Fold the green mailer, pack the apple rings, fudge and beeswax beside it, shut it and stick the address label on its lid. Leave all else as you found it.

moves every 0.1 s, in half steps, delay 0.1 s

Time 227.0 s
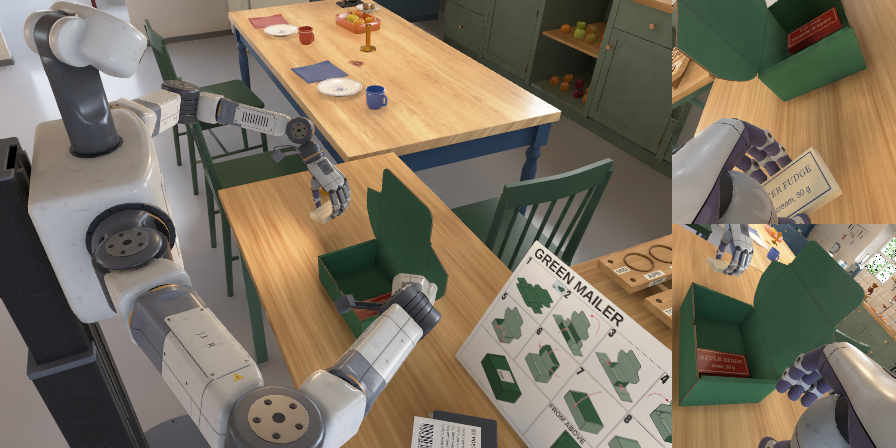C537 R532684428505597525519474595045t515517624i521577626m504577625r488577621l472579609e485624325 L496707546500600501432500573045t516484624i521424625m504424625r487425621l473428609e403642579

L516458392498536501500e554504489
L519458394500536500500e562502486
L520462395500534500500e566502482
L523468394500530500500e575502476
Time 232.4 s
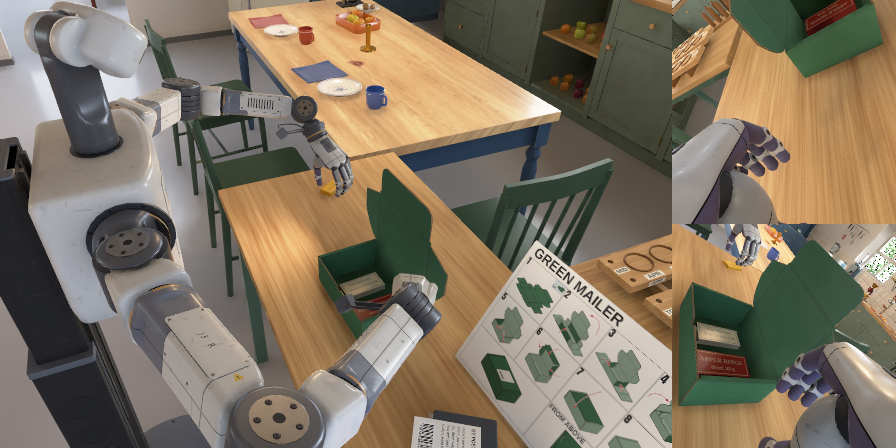C537 R532684428505597525519474595045t515517624i521577626m504577625r488577621l472579609e485624325 L498705575500600500426500567062t515492624i521415625m504415625r487414622l473412609e404642579

L501522608500484500500
L501520608500484500500
L500518594502486499500
L499514572503488501500
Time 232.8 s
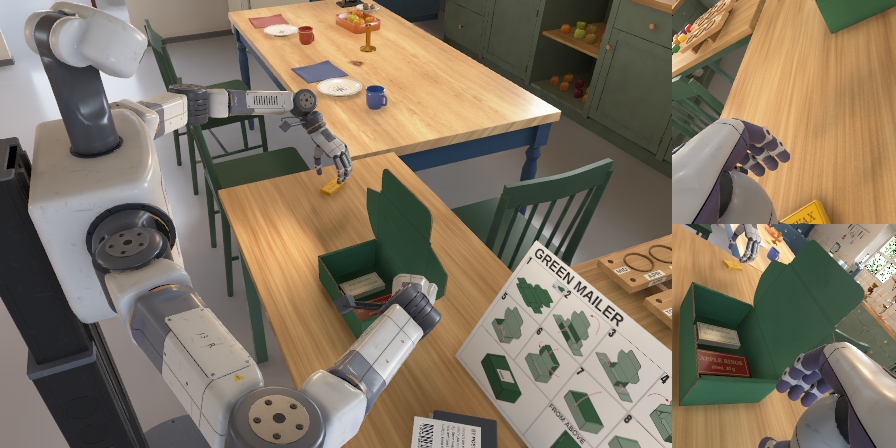C537 R532684428505597525519474595045t515517624i521577626m504577625r488577621l472579609e485624325 L498709596500600499419500558062t515492624i521415625m504415625r487414622l473412609e409645577

L501508541
hold
hold
hold
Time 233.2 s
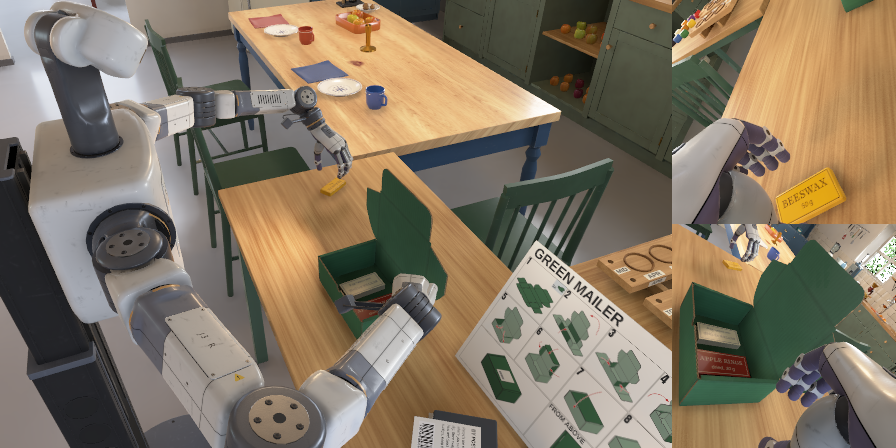C537 R532684428505597525519474595045t515517624i521577626m504577625r488577621l472579609e485624325 L498710601499600500417499556062t515492624i521415625m504415625r487414622l473412609e413645576

hold
L501530497
L502558495e516520491
L502568495
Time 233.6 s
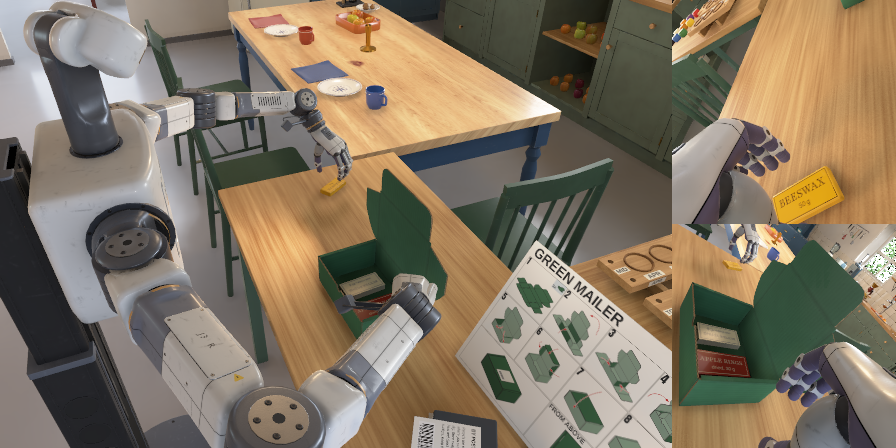C537 R532684428505597525519474595045t515517624i521577626m504577625r488577621l472579609e485624325 L498716601499600500417499556062t515492624i521415625m504415625r487414622l473412609e414647575

L502552499
L500530500
hold
hold
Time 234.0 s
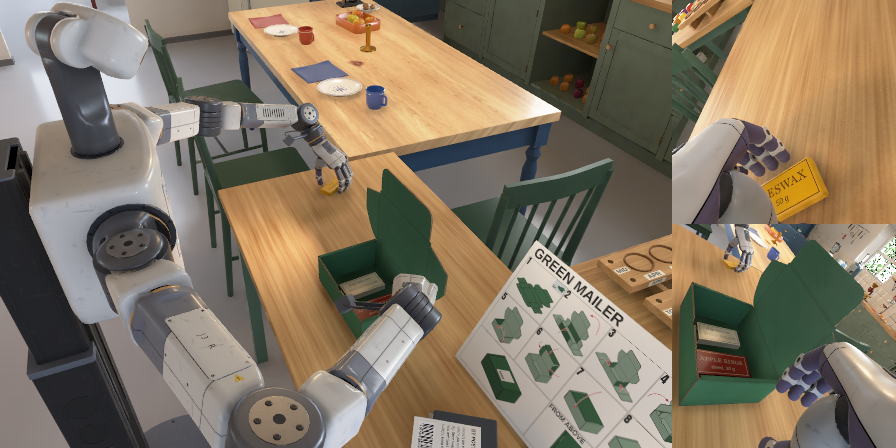C537 R532684428505597525519474595045t515517624i521577626m504577625r488577621l472579609e485624325 L498723601499600500417499556062t515492624i521415625m504415625r487414622l473412609e417651574

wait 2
Lt500495500i500505500m500505500r500505500l500505500
hold
Lt500495500i500505500m500505500r500505500
Lt500496500i500505500m500505500r500505500l500504500
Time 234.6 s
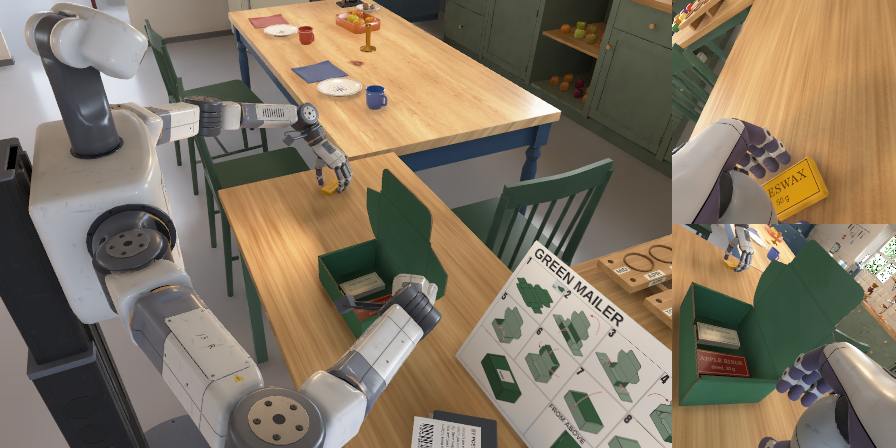C537 R532684428505597525519474595045t515517624i521577626m504577625r488577621l472579609e485624325 L498723601499600500417499556053t515488624i521420625m504419625r487419622l473417609e417650574

Lt500496500i500505500m500505500r500505500l500504500
Lt500496500i500505500m500505500r500505500l500504500
Lt500496500i500505500m500505500r500505500l500504500
Lt500496500i500505500m500505500r500505500l500504500
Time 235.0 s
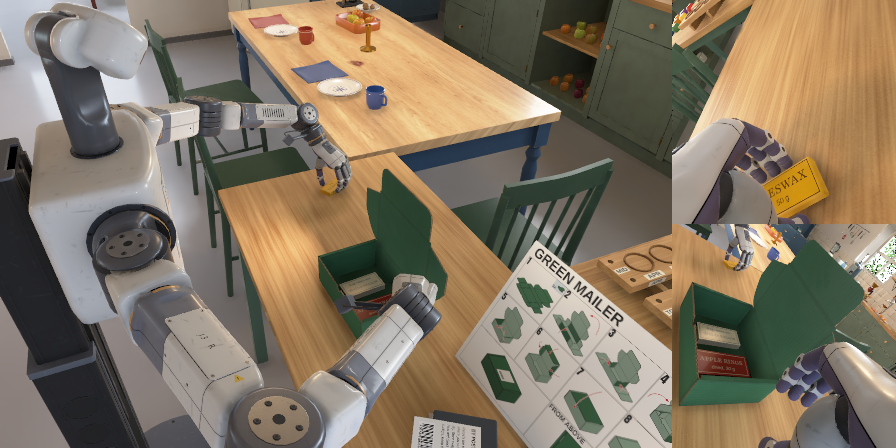C537 R532684428505597525519474595045t515517624i521577626m504577625r488577621l472579609e485624325 L498723601499600500417499556043t515483624i521425626m504425625r487425622l473421609e417650574

Lt500496500i500505500m500505500r500506500l500504500
Lt500501500i500506500m500505500r500506500l500504500
Lt500498500i500501500m500501500r500506500l500508500
Lt500492499i500502499m500500499r500501500
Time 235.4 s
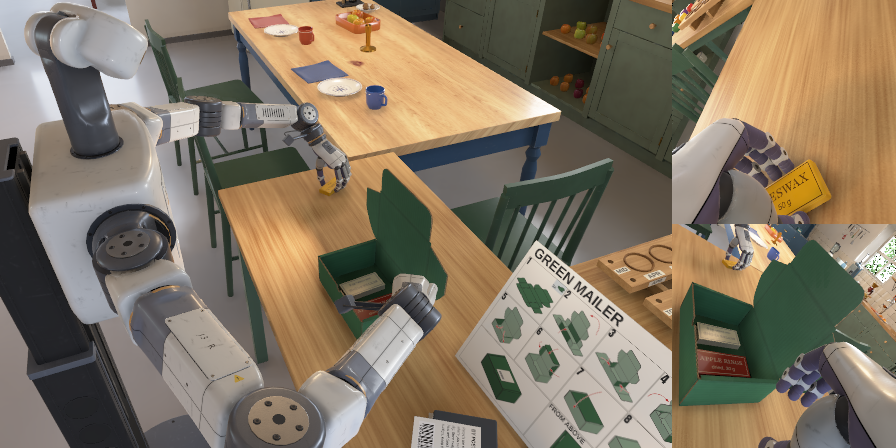C537 R532684428505597525519474595045t515517624i521577626m504577625r488577621l472579609e485624325 L498723601499600500417499556038t515483625i521431626m504430626r487431622l473426609e417650574

Lt500485498i500504499m500501499r500501499
Lt500484497i500505499m500503499r501502499
Li499508498m500505499l500502500
Lr501502499
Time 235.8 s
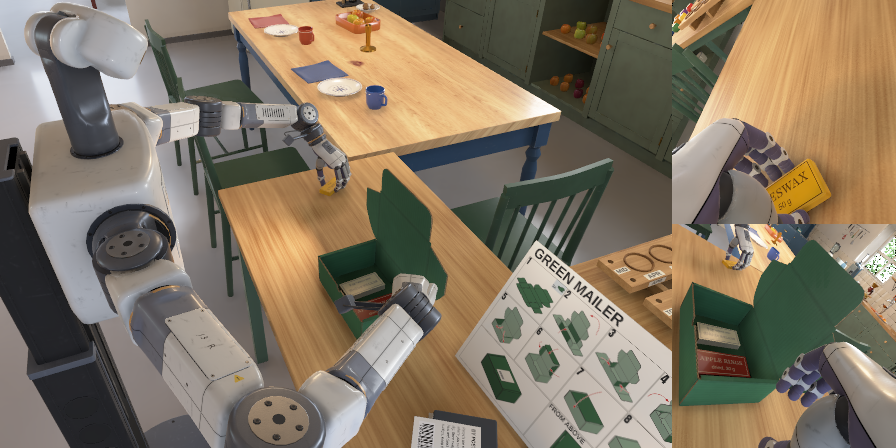C537 R532684428505597525519474595045t515517624i521577626m504577625r488577621l472579609e485624325 L498723601499600500417499556036t516480624i521429626m504429625r487430622l473432609e417650574

hold
hold
L500472500
L500442496500502500500
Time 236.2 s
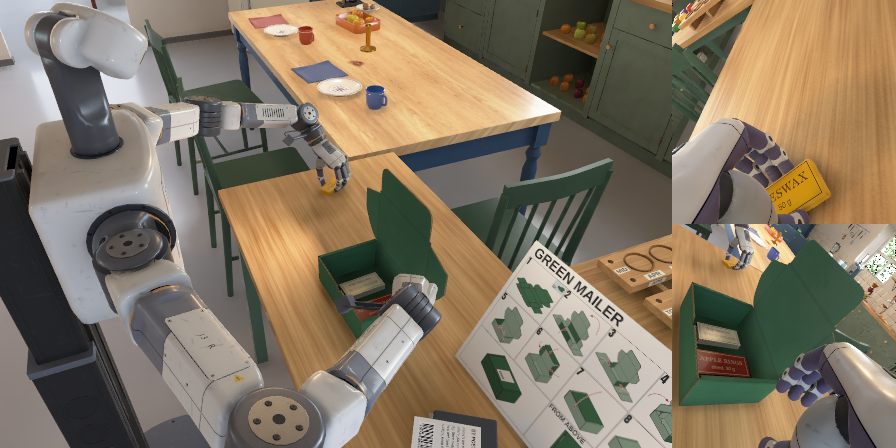C537 R532684428505597525519474595045t515517624i521577626m504577625r488577621l472579609e485624325 L498722601499600500417499556036t516480624i521430625m504430625r488430621l473434609e416650574

L499424477499506498500r500501500
L496428451500510500500
L496448421500514500500e455470517
L495466399500520500500e464476513
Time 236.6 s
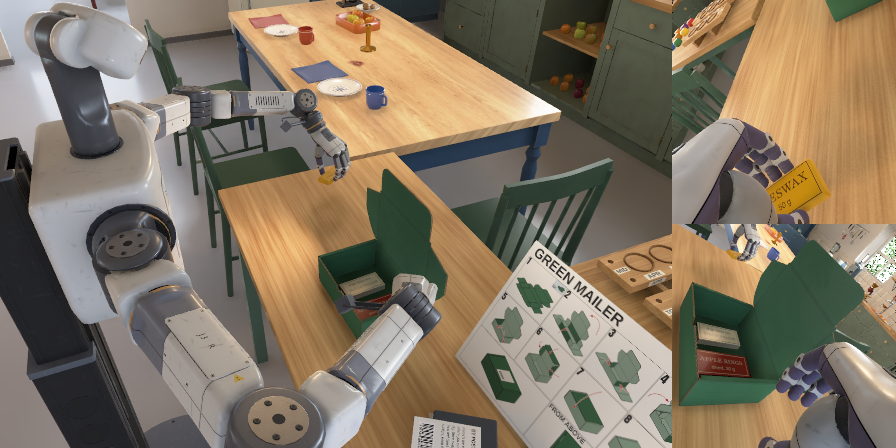C537 R532684428505597525519474595045t515517624i521577626m504577625r488577621l472579609e485624325 L498708592500600501421499561036t515480624i521430625m504430625r488430622l473434609e408643578

L494478387498522501500
L496478386498522501500
L494478387498522501500
L494478387500522500500
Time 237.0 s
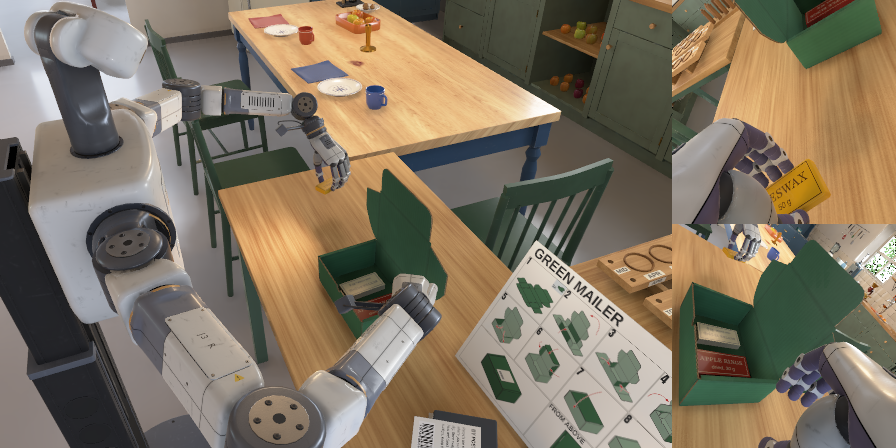C537 R532684428505597525519474595045t515517624i521577626m504577625r488577621l472579609e485624325 L496703569499600501431499573036t515480624i521430625m504430625r488430622l473434609e403641579

L496478386500522500500
L498478385498522501500e511494500
L502480385498522501500e527496497
L508482388498522501500e534502494
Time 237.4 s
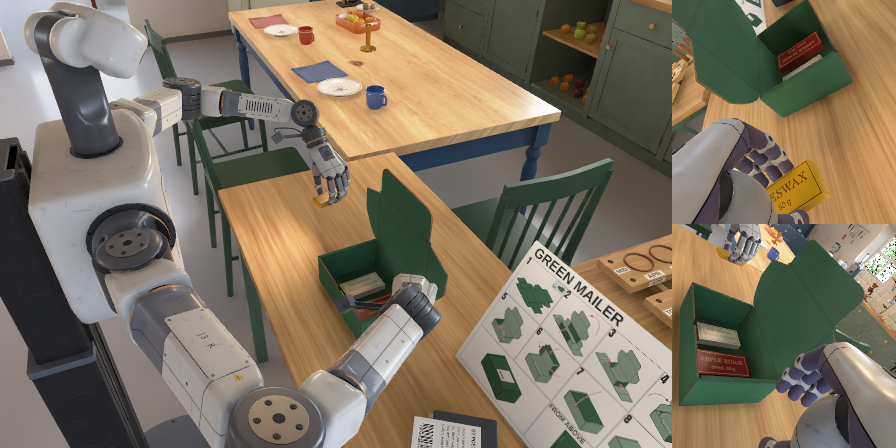C537 R532684428505597525519474595045t515517624i521577626m504577625r488577621l472579609e485624325 L496699546499600501443499582036t515480624i521430625m504430625r488430622l473434609e405640579

L514484387497522499500e545508489
L520486391500520500500t499486498i501507499e556510484
L526490390500518500500e569508479
L533492390500516500500e576508474
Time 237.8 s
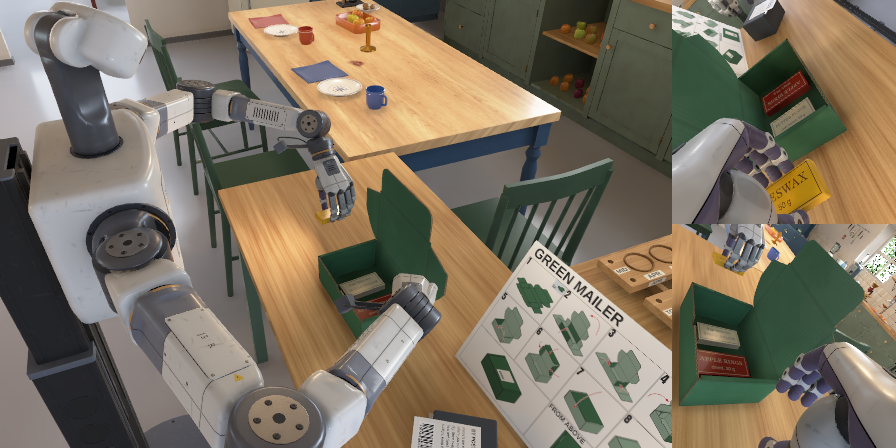C537 R532684428505597525519474595045t515517624i521577626m504577625r488577621l472579609e485624325 L499696522500600501456499590036t515480625i521430626m504430625r488430622l473434609e417642576

L541496393e576508469
L548498394
L549500398
L549498398
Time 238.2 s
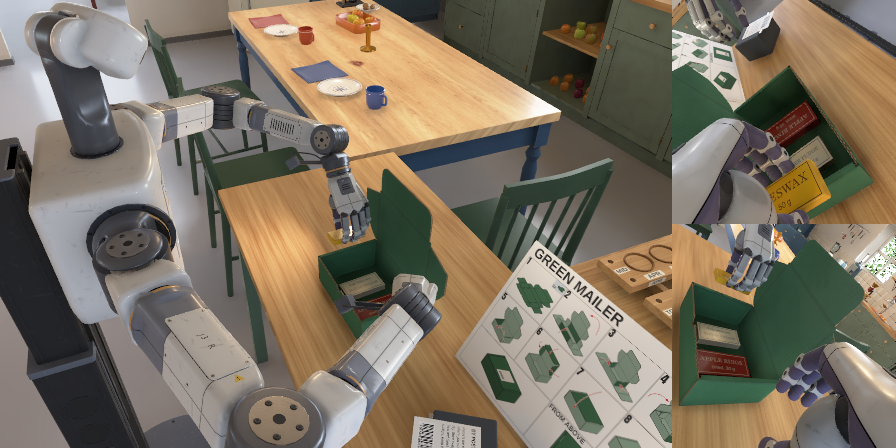C537 R532684428505597525519474595045t515517624i521577626m504577625r488577621l472579609e485624325 L508695501499600501460499592036t515480625i522430626m504430625r488430622l473434609e433644568

L549498398
L550502400e578502438
L548508400e575502432
L546520406e564508433
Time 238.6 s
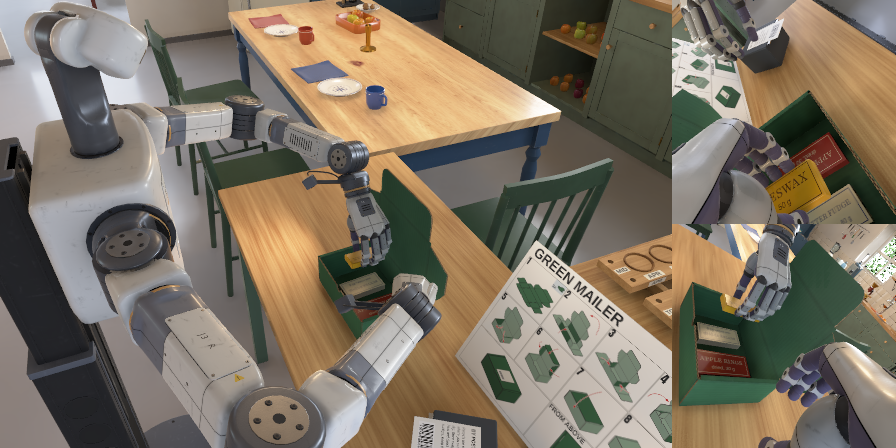C537 R532684428505597525519474595045t515517624i521577626m504577625r488577621l472579609e485624325 L518696480499600501460499592036t515480625i522430626m504430625r488430622l473434609e449645555

L532548434
L517572464
L504582489
L501574497
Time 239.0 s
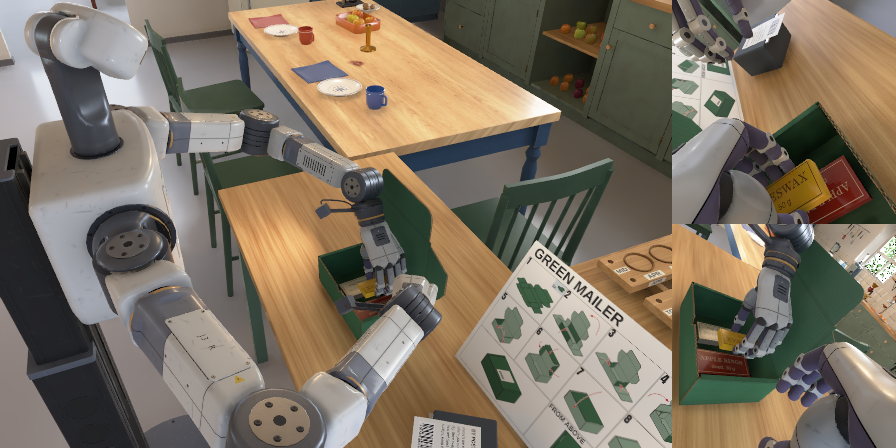C537 R532684428505597525519474595045t515517624i521577626m504577625r488577621l472579609e485624325 L523708470499600501460499592036t515480625i522430626m504430625r488430622l473434609e455652546

L501558502
L500540500
L500520500
hold
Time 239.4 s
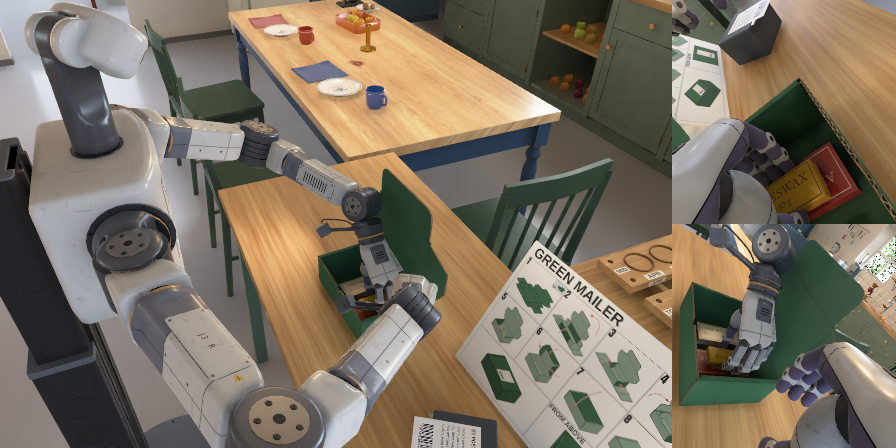C537 R532684428505597525519474595045t515517624i521577626m504577625r488577621l472579609e485624325 L523717470500600501460499592036t515480625i522430626m504430625r488430622l473434609e454657544

hold
Lt500489498i499506499m500503499r499501500
Lt500496500i500502500m500501500r500501500
L500500500t500501500i500499500m500499500r500499500l500499500
Lt500503500i501497500m500497500r501497500l500496500
Lt500505500i500495500m500495500r500494500l500494500
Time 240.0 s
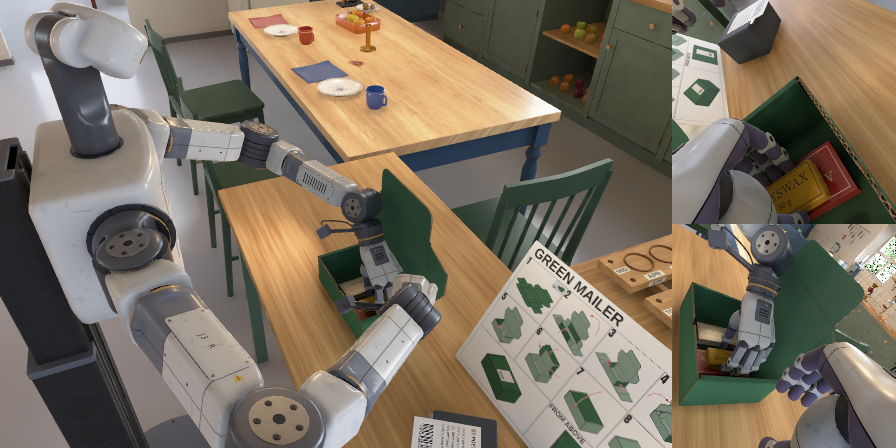C537 R532684428505597525519474595045t515517624i521577626m504577625r488577621l472579609e485624325 L523717470500600501460499591038t515482625i522429626m504429626r488429622l473433609e454657544

Lt500506500i500492500m500493500r500492500l500487500
Lt500502500i499494500l500489500
Li499497500r500497500
hold
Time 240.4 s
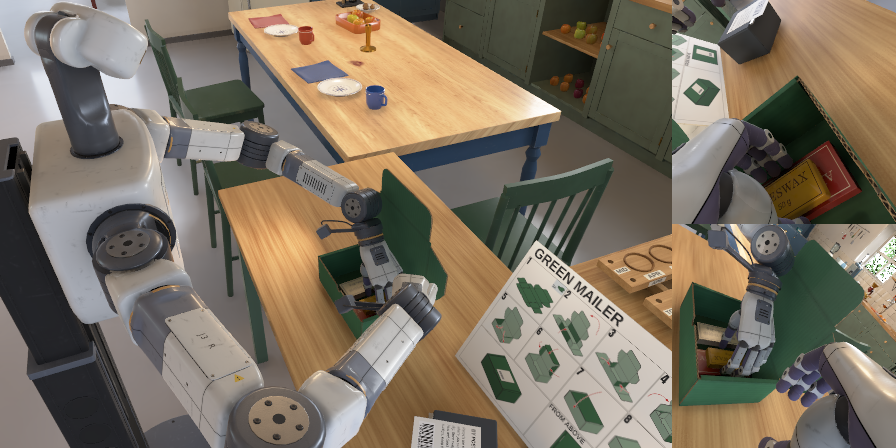C537 R532684428505597525519474595045t515517624i521577626m504577625r488577621l472579609e485624325 L523717470500600501460499591050t515487625i521421626m504422626r488421622l473420610e454657545

Lt500499500
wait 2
R500494500 L500496500e503490501
R500482500e500482500 L500482500e503476501
R500464500e500466500 L500464500e501462502
R500454500e500458500 L498454501e500456500
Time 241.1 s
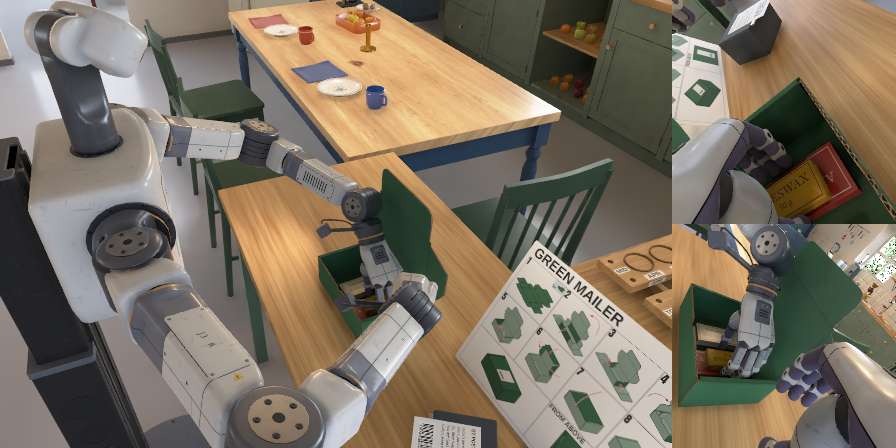C537 R532682428505597525519474595045t515517624i521577626m504577625r488577621l472579609e485621325 L523715470500600500460499591049t515485625i521421626m504421626r488421622l473419609e454652545

R500454500e500454500 L498454501e500456500
R500464500e501458502 L500462500e499460498
R500480500e501474502 L500480500e499476498
hold
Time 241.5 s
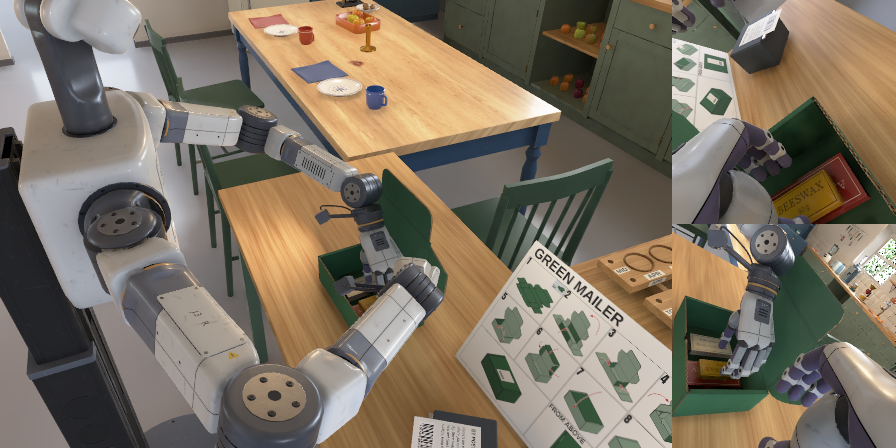C537 R532673428505597525519474595045t515517624i521577626m504577625r488577621l472579609e485613325 L523706470500600500460500591049t515485625i521421626m504421626r488421622l473419609e454644545

L500502500
hold
hold
R500498500
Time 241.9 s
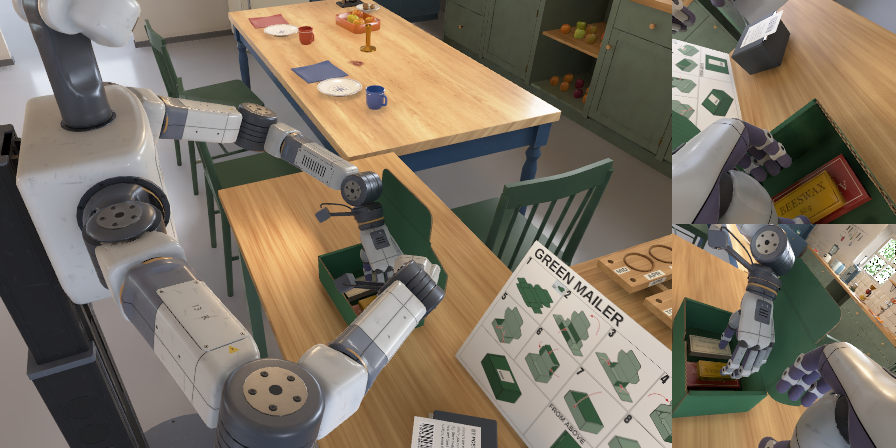C537 R532673428505597525519474595045t515517624i521577626m504577625r488577621l472579609e485613325 L523706470500600501460499591049t515485625i521421626m504421626r488421622l473419609e454645545

R501494506502504504500t500505500i500494500m500495500r500495500l500495500 L498490501t500505500i500494500m500494500r500494500l500494500
R502482521506516508500 L497462503
R504468540509528516500t500505500i500494500m500495500r500495500l500495500 L488444516497496499500
R505456552511538521500t500505500i500496500m500495500r500496500l500495500 L464452546495486498500
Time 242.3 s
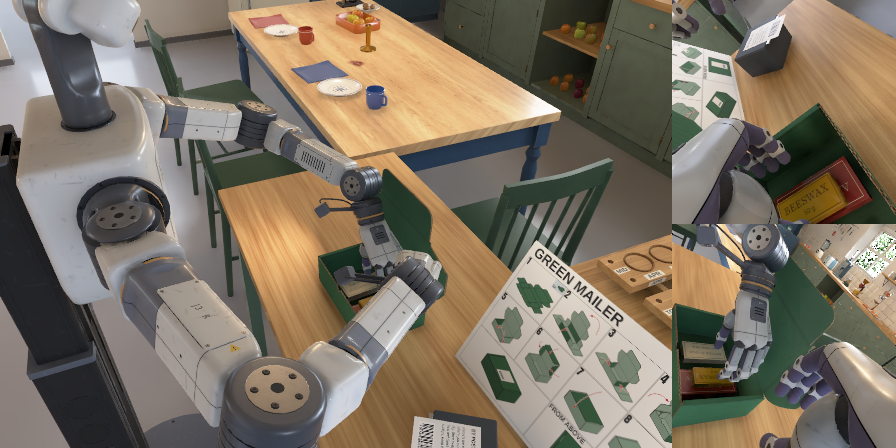C537 R533670432502596528530472591035t515522625i521571626m504572625r488572621l473574609e486612326 L522700471500600500459500591059t515490625i521416626m504416626r488415622l473413609e453642547

R503450557512540523500t501505499i500497499m500498499 L441476576494478496500
R504450559513542525500t500501500i500499500m500499500r500499500l500499500 L430490589491476495500e404490590
R504450559513542525500t500505499i500497499m500498500r500499500l500499500 L428496590491474495500
R505452557513544525500t500499500i500501500m500501500 L429498588491474495500
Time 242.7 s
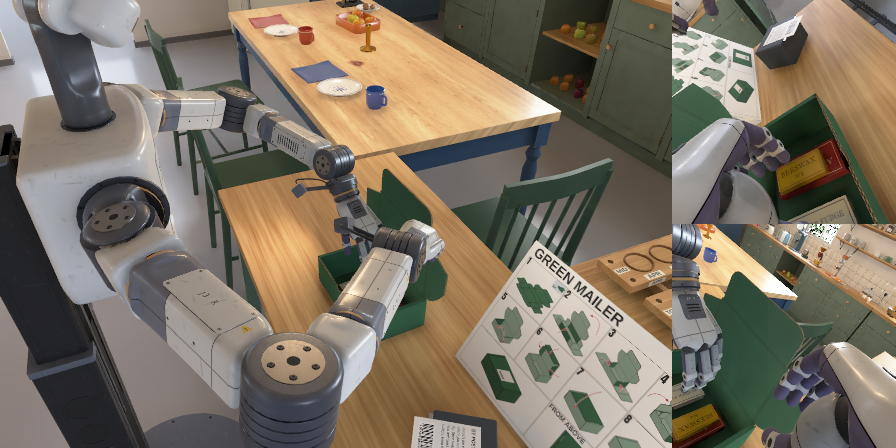C537 R533660444496593537559472576028t515525624i521568625m504570625r488570621l473571609e492608331 L509696488504600495444506583060t515490625i521415626m504415626r488415622l473413609e435640565

R508450558514546527500t501507498i500496499m500498499e534484538 L429498588491474495500
R509450560516546526500t500498500i500501500m500499500 L430506585491474495500
R510450568515544524500t500498501i500501501 L437516580494476496500
R519458579511536519500m500500501 L461538550497486497500
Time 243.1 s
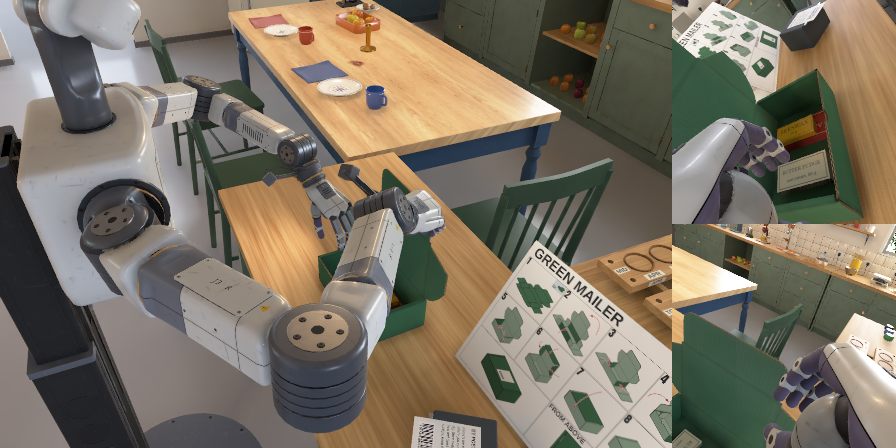C537 R535649457493588548583478551026t515527624i521567625m504568625r488569621l473571609e499606340 L495697505509599491431513571060t515490625i521415626m504415626r488415622l473413609e411638576

R532468589509526516500 L486554519e480508500
R541486593506514508500 L501554502
R541506585 L504538498
R526530554 L500520500
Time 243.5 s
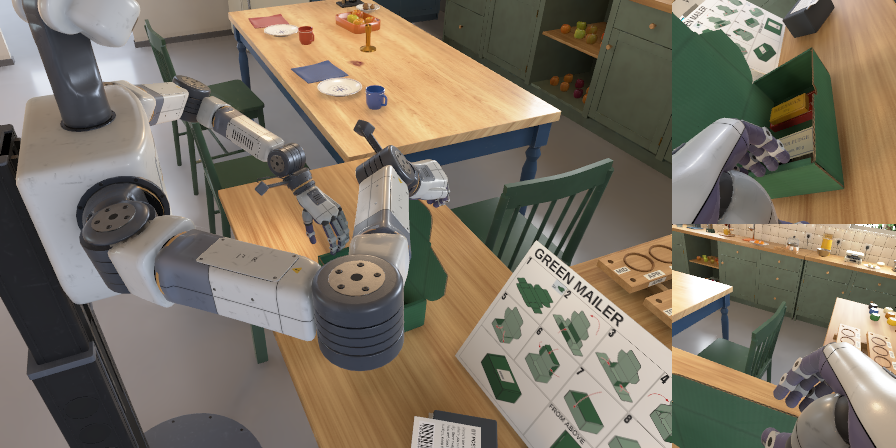C537 R542646475493585552590483540028t515525625i521568626m504568626r488569621l473571609e510604358 L494706507511599490430515569059t515490625i521415626m504417624r488415622l473413609e408640576

R511546526
R504556505
R503550501
R502530499 Lm500500502
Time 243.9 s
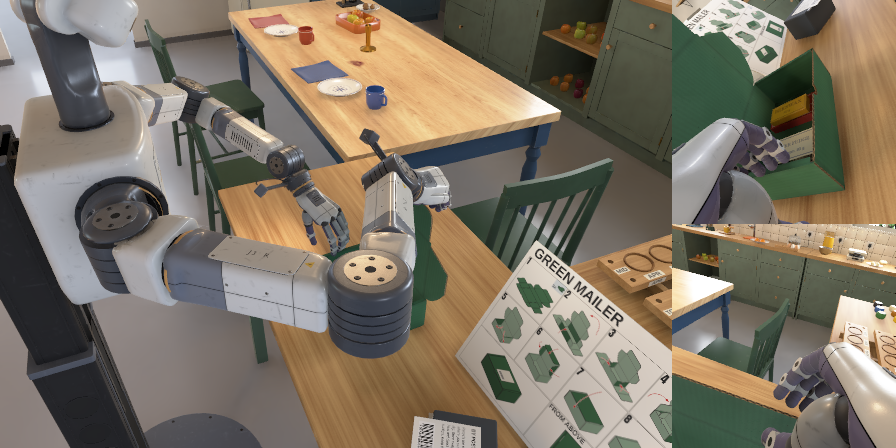C537 R543655478494585552590482540028t515525625i521568626m504568626r488569621l473571609e512610361 L494706507512599489430516569060t515490625i521415626m504416624r488415622l473413609e408640576

hold
Lm500499503
R503500501
hold
hold
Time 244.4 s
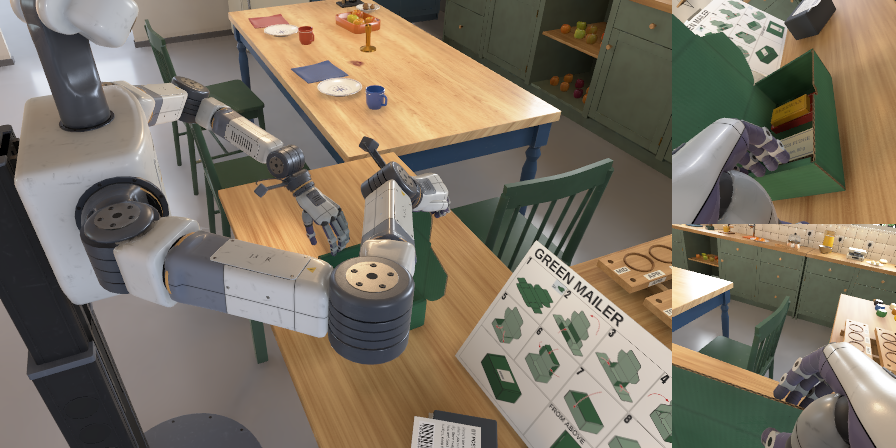C537 R543656478494585552590482540028t515525625i521568626m504568626r488569621l473571609e512611361 L494706507513599489430517569060t515490625i521415626m504416625r488415622l473413609e408640576

hold
R505502502e501494502
Re501492502
R505502502 Lm499498503
hold
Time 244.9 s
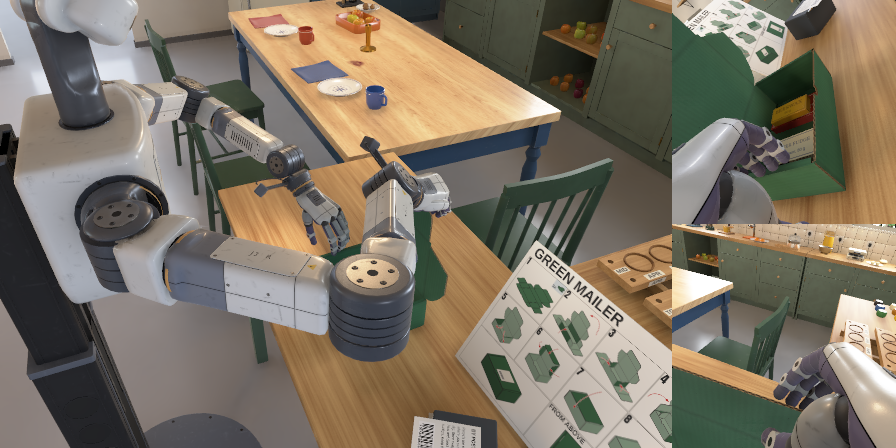C537 R543656478494585552590482540028t515525625i521568626m504568626r488569621l473571609e512610361 L494705507513599489430517569060t515490625i521415626m504416625r488415622l473413609e408640575

hold
Rt500502500i500497500m500498500r500499500l500499500
Rt500506500i500493500m500494500r500495500l500495500
hold
Rt500505500i500493500m500494500r500495500l500495500 Lm500497502
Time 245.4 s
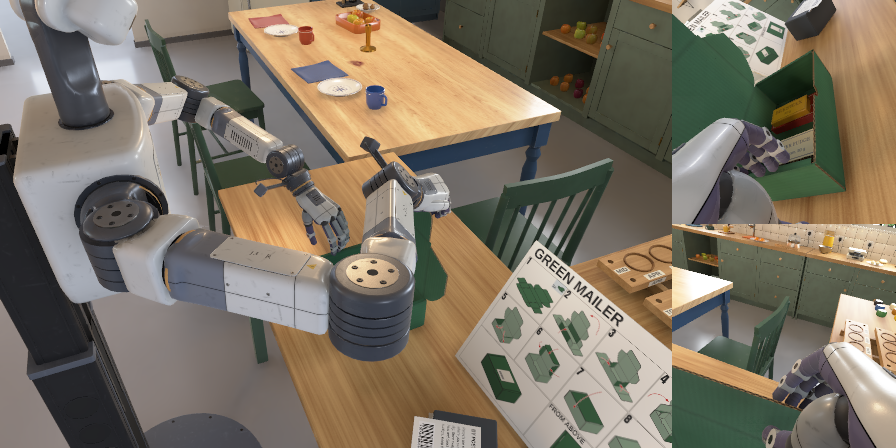C537 R543656478494585552590482540019t515530625i521563626m504564626r488565621l473567609e512610361 L494705507513599489430517569060t515490625i521415626m504416626r488415622l473413609e408640576

Rt500505500i500493500m500494500r500495500l500495500
Rt500505500i500493500m500494500r500495500l500495500
Rt500505500i500493500m500494500r500495500l500495500
Rt500505500i500493500m500494500r500495500l500495500
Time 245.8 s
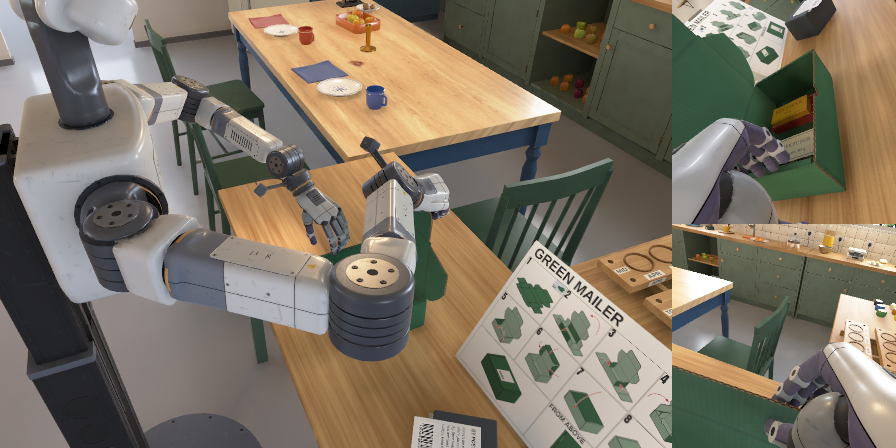C537 R543656478494585552590482540006t515535625i521555626m504557626r488559622l473561609e512610361 L494705507513599489430517569060t515490625i521415626m504416626r488415622l473413609e408640576

Rt500505500m500494500r500495500l500495500
Rr500495500l500495500 Lm500496501
Rt501512496i500492497m500498498r500491500l500491500
Rt502522491i499487495m501496497
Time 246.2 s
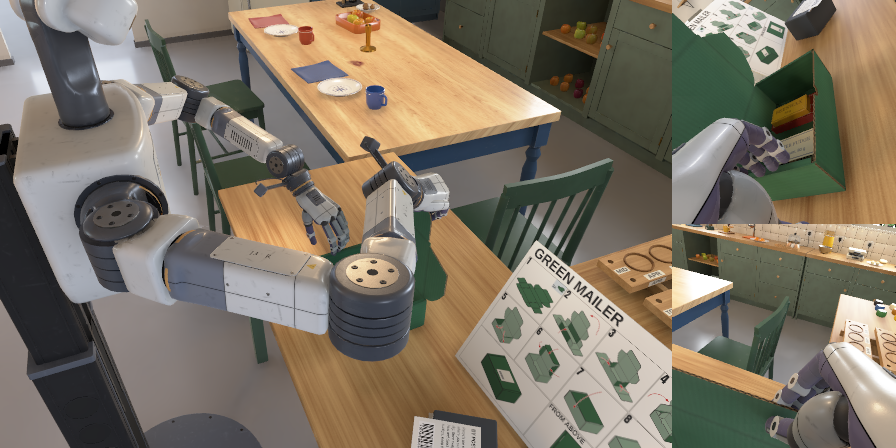C537 R543656478494585552590482540000t515537625i521551626m504551625r488552622l472554610e512610361 L494706507513599489430517569060t515490625i521415626m504415625r488415622l473413609e408640575

Rt503530486i498484493m501495496 Lm499497502
Rr500496498
Rt503529486m500497498r501496498
R499502503506500489500m500498499e496528491 Le508504499
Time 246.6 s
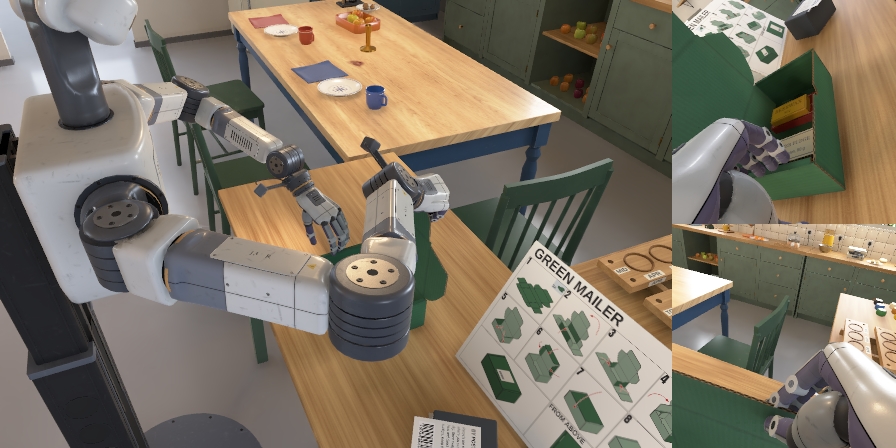C537 R543657478494585552590483540000t517536625i527548625m505549623r487548622l473549609e512610361 L494706507513599489430516569060t515490625i521415626m504416625r488415622l473413609e408640575

R491504500516500467500e485578471
R484506494521500449500e472622462
R480508489525500443500e461628460
R477512488527500442500m500499500e453618468
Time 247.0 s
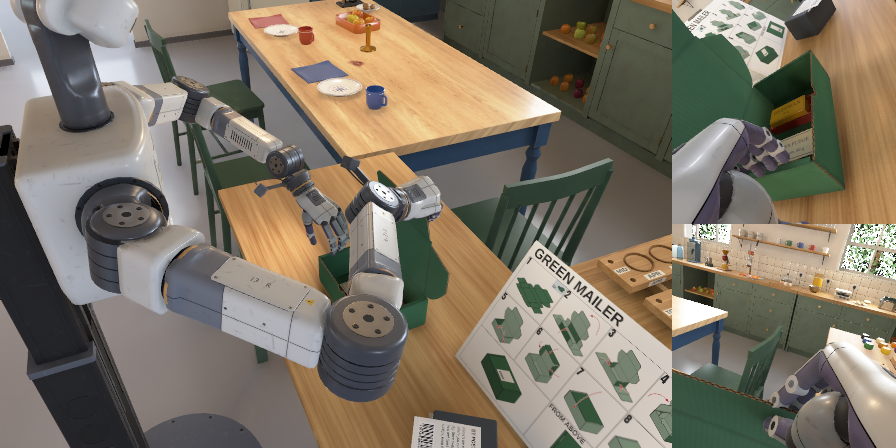C537 R541657477517577562581453536000t518535625i526548625m505549623r488547621l473549609e507629355 L494706507513599489430517569060t515490625i521415626m503415625r488415622l473413609e408640576

R475516487527500442500i493486493e449608472
R473520488527500442500e445604478
R475526487526500445500e442598486 Lm500497503
R477532486523500448500i498486494m500500499e435594491
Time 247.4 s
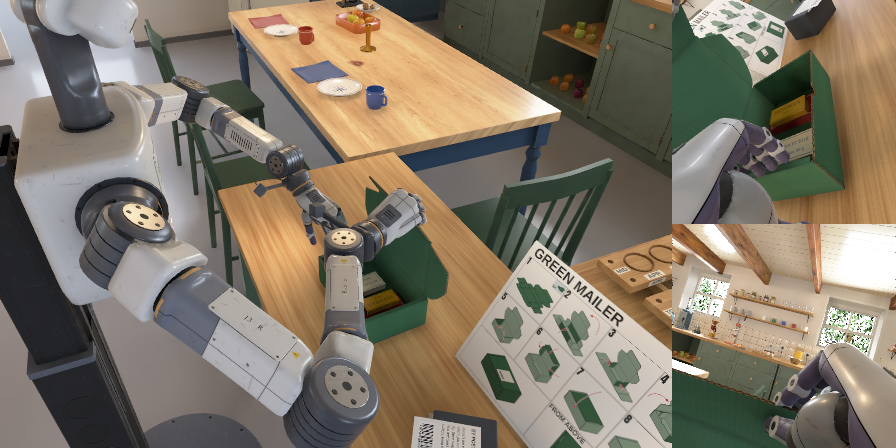C537 R535659475542553574556421525000t516536625i520550625m504549624r488547621l473549609e497649351 L494706507513599489430517569060t515490625i521415626m504415625r488415622l473413609e408640576

R479538487520500456500
R483540490515500465500 Lm500497502
R489540494512500473500i494485493m500499500
R492542497511500480500 Lm501497502
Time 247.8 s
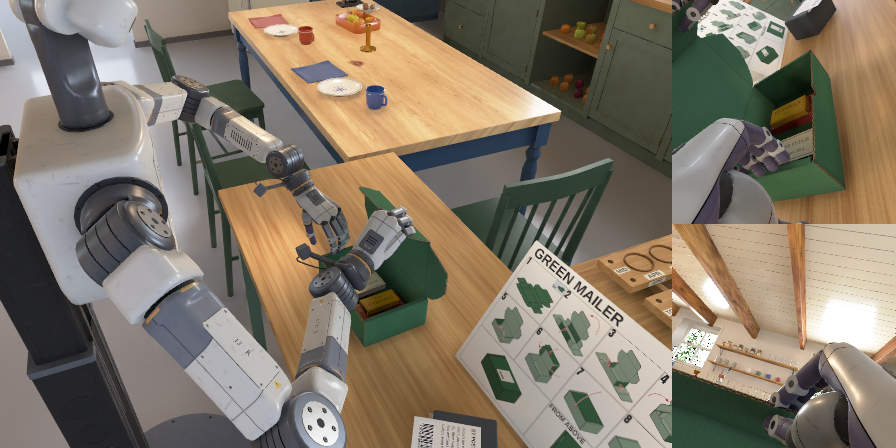C537 R531664473554531578533407515000t517537624i525549625m504550623r488549622l472549610e488661350 L494705507513599489430517569060t515490625i521415626m504415626r488415622l473413609e408640576

R497532499506500489500r501495497l501498499
R503524501t501528487i498485493m500497499r501493496l503497498
Lm500498501
hold
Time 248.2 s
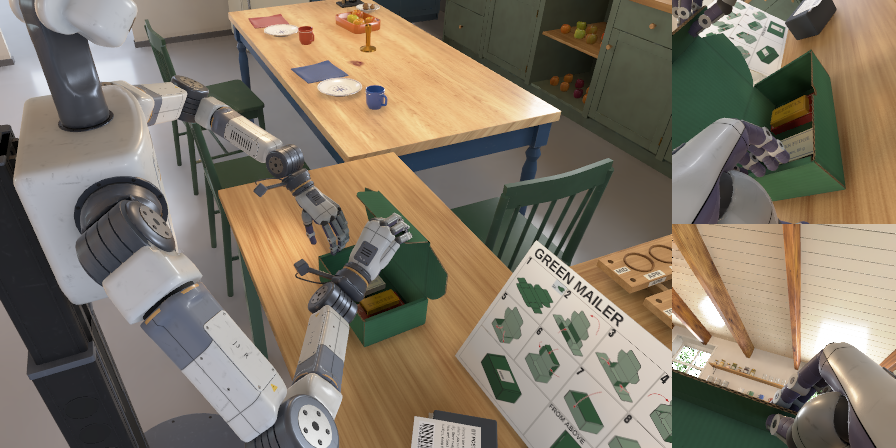C537 R530666473555526579527404512000t517538624i525550625m504551624r488551622l473550609e487663351 L494705507513599489430517569060t515490625i521415626m504415626r488415622l473413609e408640576

Ri494484493r501493497l502498499
Ri493484492
R504514500t500518493i495488495m500498499r501496498l501499499
R507516495t500503499i501498499m500499500r500499499l500499500 L500518500
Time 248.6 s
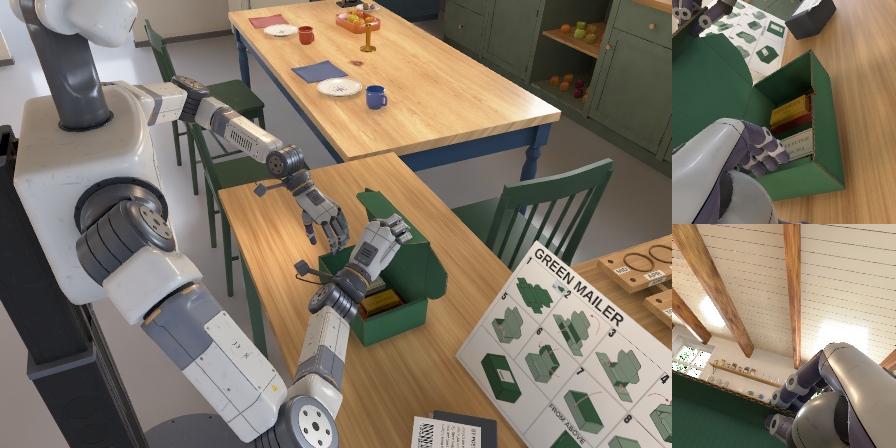C537 R530666473555526579527404512000t517538624i524550626m504551625r487551622l473551609e487663351 L494706507513599489430517569060t515490625i521415626m504415625r488415622l473413609e408640576

R507522491t500498500i502501500m500502500r500501500l500501500
R505526491498500505500t500497500i502504500m500504500r500503500l500502500
R501528493499500507500t499493500i502510500m500509500r500510500l499508500 Lm501499502
R498532495497500508500t499481500i499525499m500517500r499525500l500528499
